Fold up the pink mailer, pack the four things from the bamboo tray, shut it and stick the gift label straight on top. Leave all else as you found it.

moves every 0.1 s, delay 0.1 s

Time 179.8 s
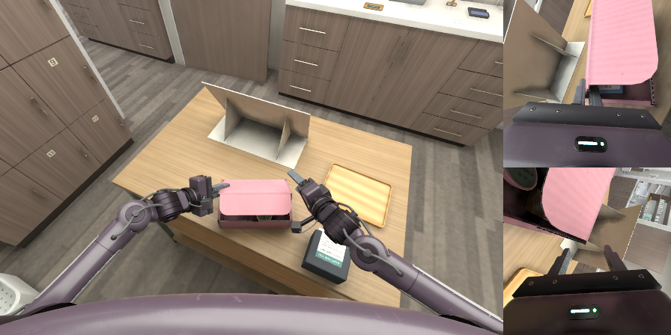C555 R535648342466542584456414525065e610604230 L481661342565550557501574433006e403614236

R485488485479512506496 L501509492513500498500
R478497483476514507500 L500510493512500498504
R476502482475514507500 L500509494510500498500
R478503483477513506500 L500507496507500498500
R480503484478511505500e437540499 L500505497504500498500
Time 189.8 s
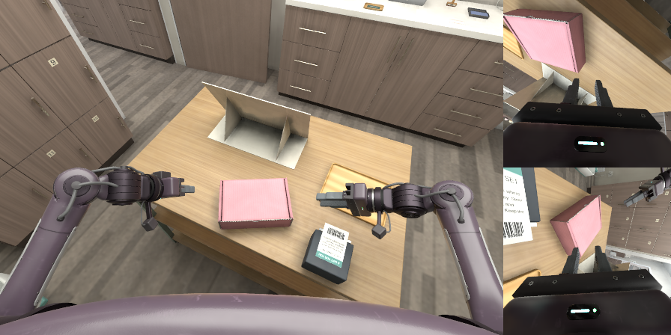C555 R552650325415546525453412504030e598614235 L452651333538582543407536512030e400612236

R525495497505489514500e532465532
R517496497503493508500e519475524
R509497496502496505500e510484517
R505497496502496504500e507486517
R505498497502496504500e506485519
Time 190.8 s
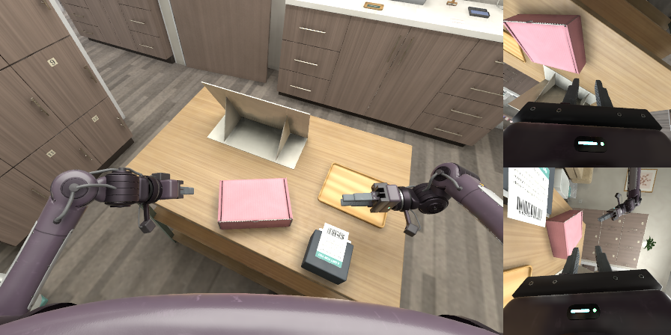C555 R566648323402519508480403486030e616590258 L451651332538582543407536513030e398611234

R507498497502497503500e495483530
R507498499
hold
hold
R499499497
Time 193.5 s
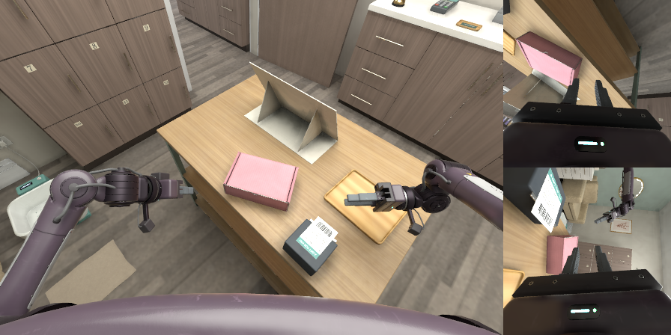C555 R568647323401515505484403483030e613584268 L450650333537582543407535513030e397611236

hold
hold
hold
hold
R500499498
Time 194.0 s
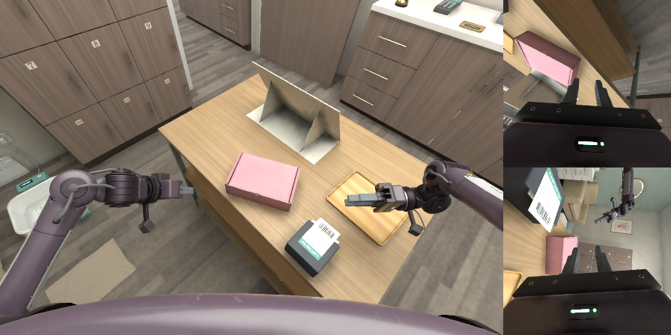C555 R569647322401516505484403483030e615584266 L451651332538582543408536513030e399611234

hold
hold
hold
R497516497e494502507
R496533494e489506511
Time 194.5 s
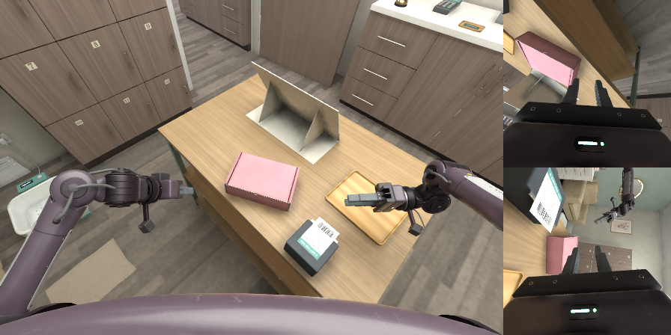C555 R569647322401516505484403483030e615584267 L451651332538582543407536513030e399611234

R496539494499500500500e485511511
R496539494e481517511
R492538491
R489534489
R493521492
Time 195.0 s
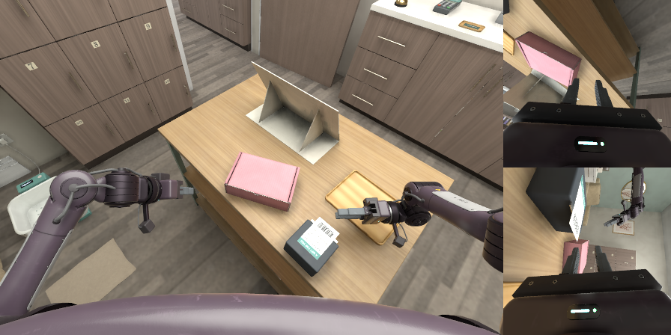C555 R566668319401515504484403484030e606591272 L451651332538582543407536513030e398611234

R498506496
R499500499500500499500
hold
R499499499500500500496
R495499494
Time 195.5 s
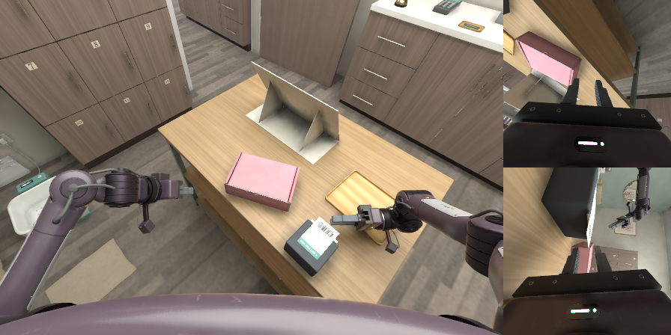C555 R565673318401516504484403484030e603594273 L451651332538582543407536513030e398611234

R490499489500500500492
R488499488
R490499489
R494499493
hold
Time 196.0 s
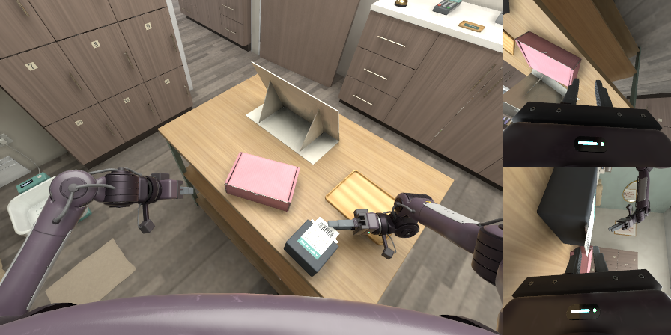C555 R560673313401516504484403485022e606595269 L451651332538582543407536513030e398611234

R499498499
R499498499500500500478
hold
hold
hold
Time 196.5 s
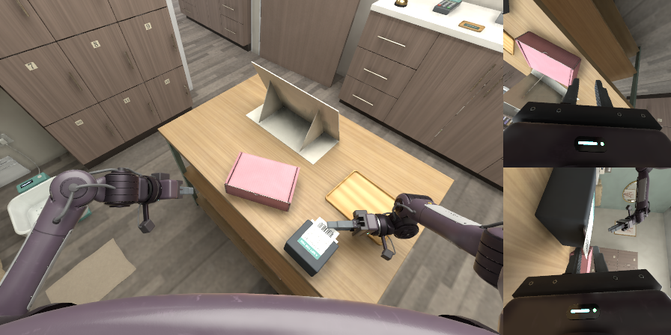C555 R560673313401516504484403485018e606595268 L451651332538582543407536513030e398611234

hold
hold
R501503500
R505502504
R510498509
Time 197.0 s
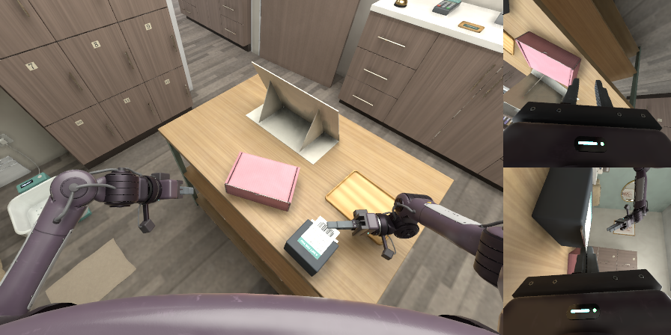C555 R560672313401514504485402486000e606595269 L451651333538582543407536513030e399611235

R514491512
R512484510
R510473508
R509462507
R509457507e522478488
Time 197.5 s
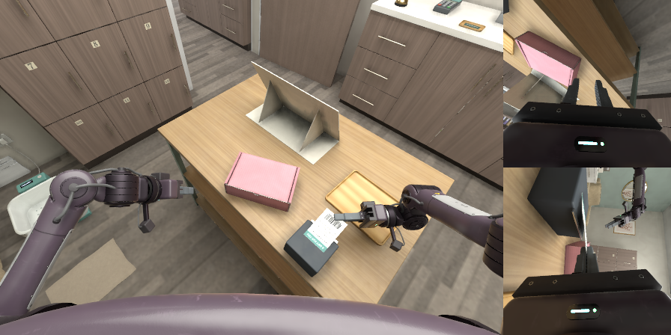C555 R565665318401516504484402485000e609590269 L451651332538582543407536513030e398611234

R508458507e521478486
R505474504
R501491501
R498499500500500500500
R498499499
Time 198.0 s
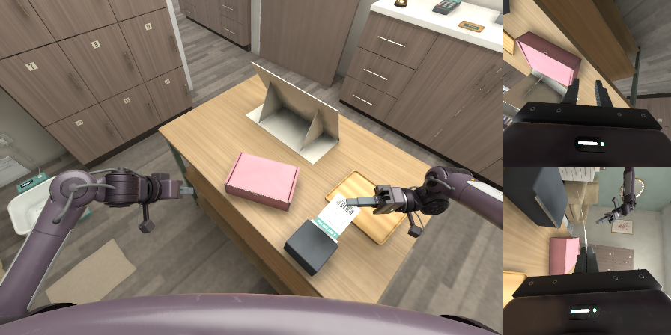C555 R569649322401516504484403485000e617581265 L451651332538582543407535513030e398611235

hold
hold
hold
hold
hold
